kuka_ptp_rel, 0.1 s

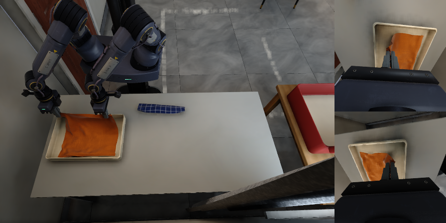R joints -48 59 -77 113 -118 -46 28, 456 -236 133, 18 2 -98, -98 -10 -18, 2. L joints -23 47 11 106 -51 42 -11, 432 -2 121, 18 2 -98, 98 10 18, 2. Torso joints 518. Base. Camera 856 341 986, -48 -3 -88, -9 100 1

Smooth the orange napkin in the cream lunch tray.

R: PTP_REL {A1 0.06, A2 0.01, A3 0.10, A4 0.11, A5 0.13, A6 0.13, A7 -0.16}
R: GRIP(0.0)
L: PTP_REL {A1 0.07, A2 0.05, A3 0.04, A4 0.00, A5 0.09, A6 0.09, A7 -0.09}
L: GRIP(0.0)
